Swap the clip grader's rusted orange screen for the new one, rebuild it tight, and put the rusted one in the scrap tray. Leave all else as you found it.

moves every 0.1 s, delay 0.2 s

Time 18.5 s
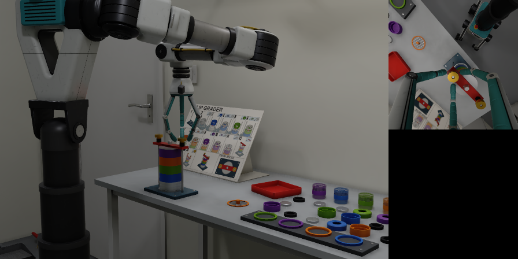C508 R487571680500600501418500557040t500474699i523513699m477513699e540498605

R499499499500567500500
R499499499500567500500
R499499500500568500500
R498499500500568500500e499508497
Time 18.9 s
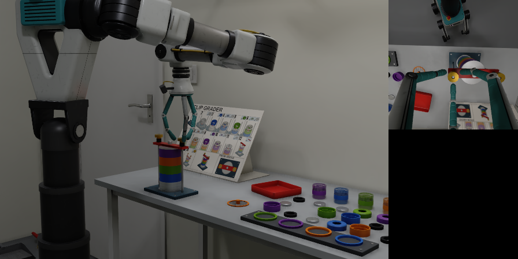C508 R487571680500600500475500597040t500474699i523513699m477513699e539501605

R499498500500568500500
R498499499500568500500
R498499499501568500500
R498499499501568500500
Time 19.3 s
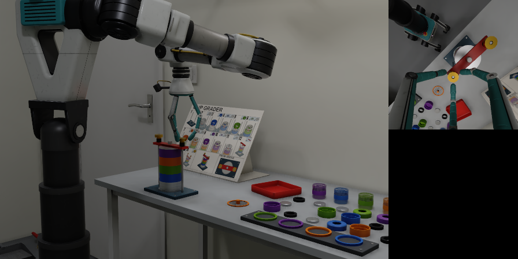C508 R487571680500600500560500580040t500474699i523513699m477513699e538504605

R499499500500567500500e498509496
R499499500500564500500
R499499500500545500500
R498499499500524500500
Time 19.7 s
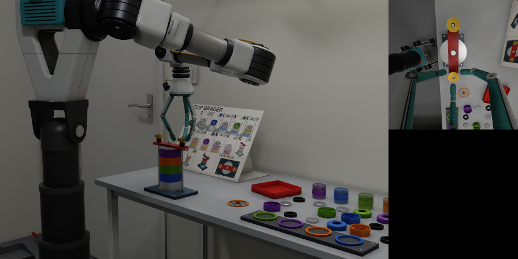C508 R487571680500600500599500512040t500474699i523513699m477513699e537508604

hold
hold
hold
Rt500502500i498499500m502499500
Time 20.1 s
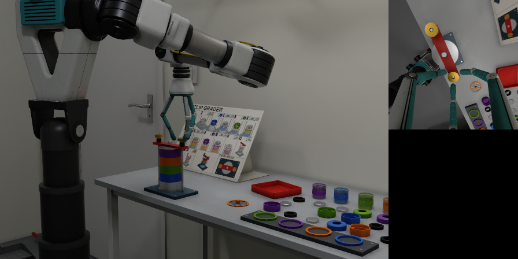C508 R487571680500600500598500482040t500474699i523513699m477513699e537510604

Rt500507500i493496500m507496500
Rt500503500i499499500m501500500
Rt500504499i494497498m506497498
Rt500501500i499499500m501499500
Rt500503501i497498501m503498501
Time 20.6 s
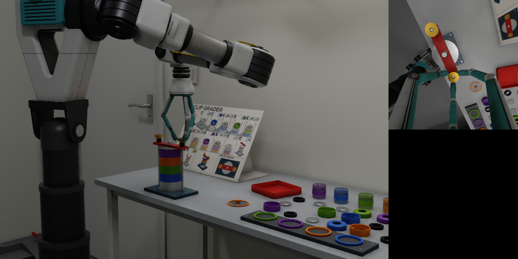C508 R487571680500600500598500482031t500478699i519511699m481511699e537510604

Rt500503501i502501501m498501501
Rt500504500
Ri495497498m505497498
Rt500507498i489494497m511494497
Rt500510496i485491495m515491495
Rm513492496
R499499500500497499500i487493496
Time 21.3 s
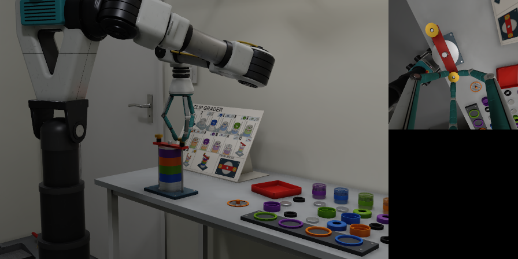C508 R486571680500600500598500482026t500482700i518510699m483510699e537510604

R499499500500478499500
R499499500500456500500
R499499500500440500500i488492496m513494496
R499498499500434500500e506487498
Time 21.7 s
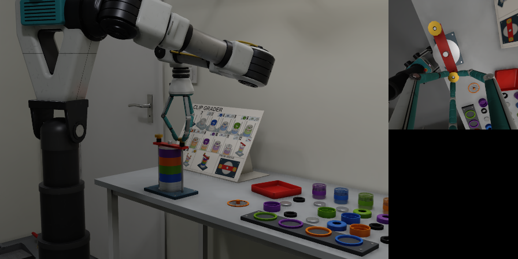C508 R487571680500600500599500489024t500482699i516510699m483508699e537509604

R499499499500433500500
R499499499500433500500
R499499500500432500500
R499499500500432500500i489491496m514495495
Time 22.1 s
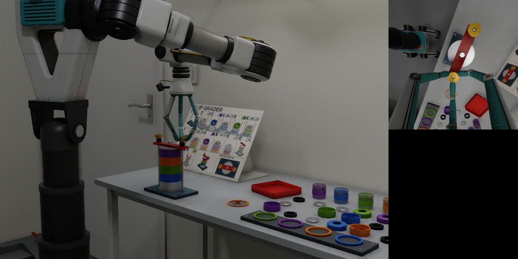C508 R487571680500600500581500558024t500482699i516510699m483508699e538506604

R499498500500432500500e504488499
R499498500500432500500
R498498500500432500500
R498499500500432500500
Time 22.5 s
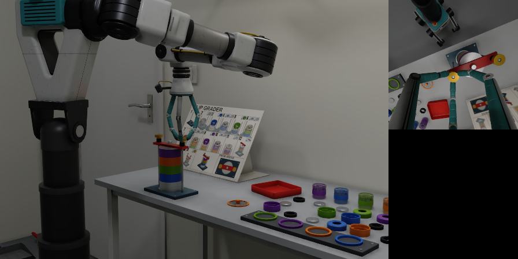C508 R487571680500600500505500600024t500482699i517509699m484509699e539503604

R498499499500432499500e503489500
R498499500500432499500
R498499499500432500500
R498498500500432500500
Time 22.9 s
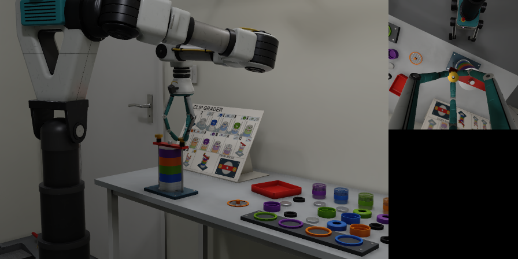C508 R487571680500600500431500573024t500482699i517509699m484509699e540499605

R498499499500432500500m513493496
R498498499500432500500
R498498499500432500500e502490500
R498499499500433500500
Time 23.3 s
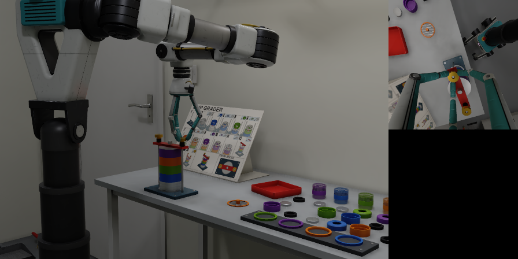C508 R487571680499600500400499501024t500482699i517509699m484508699e540496605

R498499499500433499500
R498499499500432499500
R498498500500432500500
R498498500500432500500t500509498i489491496e502491499
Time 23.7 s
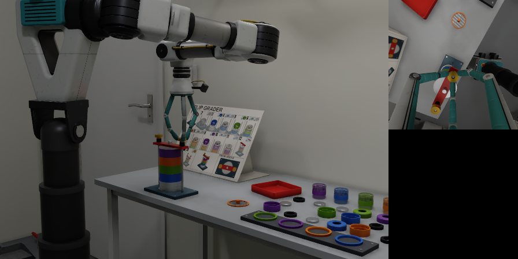C508 R487571680500600500429500429024t500481699i516509699m483508699e541494606

R499499499500432500500
R499499499501436500500
R499499500500454500500
hold
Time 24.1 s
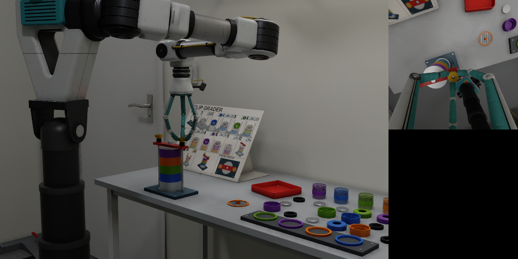C508 R487571680500600500492500400024t500481699i517508699m484508699e541491607

R498499500500492500500
hold
hold
R499499500500501500500t500507498i491493497m509495497
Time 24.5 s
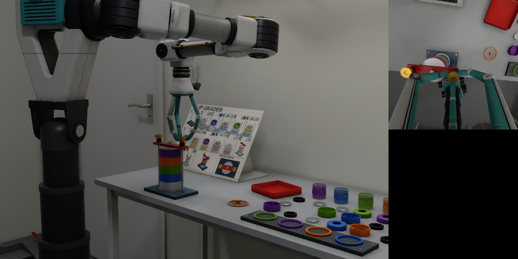C508 R487571680500600500532500405024t500481699i517508699m484508699e541490607

R499499500500506500500t500503499i497498499m503498499
R499499500500523500500t500499500i501500500m499500500
R498499499500543500500i501501500m499500500
R499499499500558500500t500498500i501501500m498500500e500505497
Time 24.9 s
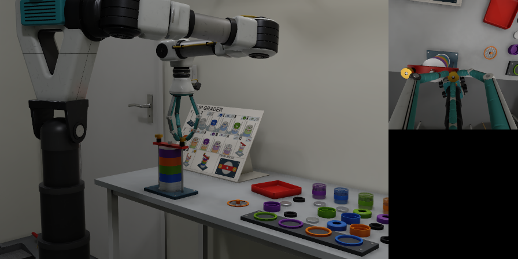C508 R487571680499600500528500404026t500481699i518509699m483509699e541490607

R499499499500565500500t500498500i502502500m498500500
R499499500500567500500t500495500i504503500m496503500
R498499499500567500500m496503500
R498499500500567499500i502502500e500505498
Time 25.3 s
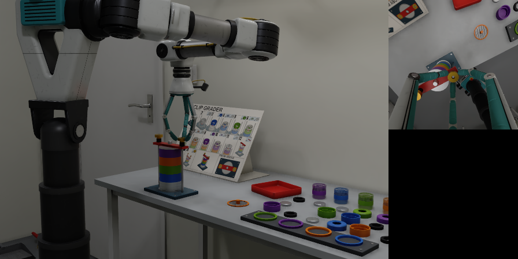C508 R487571680499600500463500407031t500478699i520510699m481510699e541492606

R498498500500568499500t500499500i500502500
R498499500500568500500i500501500m500501500
R498499499500568500500m500501500
R499499499500568500500
